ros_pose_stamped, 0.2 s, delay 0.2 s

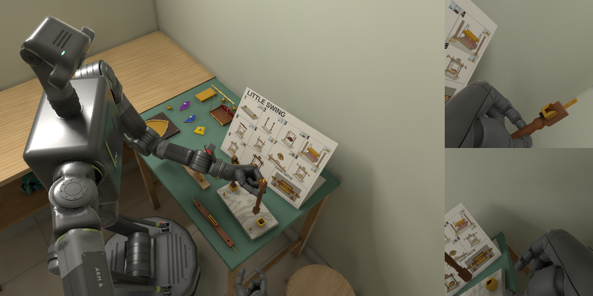R 422 -342 149, 11 94 -31, 99 -11 2, 15, tips 15 26 124, 15 68 125, 7 44 74, -10 40 66, -22 39 60. L 488 -128 235, 38 -92 -5, -92 -38 4, 2, tips 16 -33 124, 16 -57 125, 6 -45 63, -10 -43 56, -22 -42 51. Base. Camera 297 -648 1110, 9 63 -77, 99 -13 0
right_pose: {position: {x: 0.4221, y: -0.3417, z: 0.1486}, orientation: {x: -0.601, y: -0.543, z: -0.443, w: 0.385}}
right_gripper: {position: 0.0155}
right_thumb: {thumb_x: 0.0153, thumb_y: 0.0256, thumb_z: 0.1240}
right_index: {index_x: 0.0154, index_y: 0.0682, index_z: 0.1252}
right_middle: {middle_x: 0.0067, middle_y: 0.0440, middle_z: 0.0738}
right_ring: {ring_x: -0.0099, ring_y: 0.0403, ring_z: 0.0656}
right_little: {little_x: -0.0216, little_y: 0.0389, little_z: 0.0596}
left_pose: {position: {x: 0.4878, y: -0.1278, z: 0.2353}, orientation: {x: 0.609, y: -0.392, z: 0.566, w: 0.394}}
left_gripper: {position: 0.0024}
left_thumb: {thumb_x: 0.0157, thumb_y: -0.0334, thumb_z: 0.1239}
left_index: {index_x: 0.0160, index_y: -0.0566, index_z: 0.1253}
left_middle: {middle_x: 0.0065, middle_y: -0.0450, middle_z: 0.0627}
left_ring: {ring_x: -0.0100, ring_y: -0.0432, ring_z: 0.0556}
left_little: {little_x: -0.0218, little_y: -0.0419, little_z: 0.0508}
base: {forward: 0.0000, left: 0.0000, turn_left: 0.000}

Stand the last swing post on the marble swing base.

right_pose: {position: {x: 0.4224, y: -0.3415, z: 0.1485}, orientation: {x: -0.601, y: -0.543, z: -0.442, w: 0.385}}
right_thumb: {thumb_x: 0.0152, thumb_y: 0.0258, thumb_z: 0.1240}
right_index: {index_x: 0.0150, index_y: 0.0684, index_z: 0.1250}
right_middle: {middle_x: 0.0067, middle_y: 0.0441, middle_z: 0.0740}
right_ring: {ring_x: -0.0100, ring_y: 0.0402, ring_z: 0.0654}
right_little: {little_x: -0.0213, little_y: 0.0390, little_z: 0.0597}
left_pose: {position: {x: 0.5052, y: -0.1305, z: 0.1933}, orientation: {x: 0.615, y: -0.383, z: 0.564, w: 0.396}}
left_gripper: {position: 0.0000}
left_thumb: {thumb_x: 0.0171, thumb_y: -0.0484, thumb_z: 0.1190}
left_index: {index_x: 0.0189, index_y: -0.0425, index_z: 0.1204}
left_middle: {middle_x: 0.0064, middle_y: -0.0444, middle_z: 0.0628}
left_ring: {ring_x: -0.0103, ring_y: -0.0426, ring_z: 0.0558}
left_little: {little_x: -0.0212, little_y: -0.0411, little_z: 0.0509}
base: {forward: 0.0000, left: -0.0001, turn_left: 0.000}
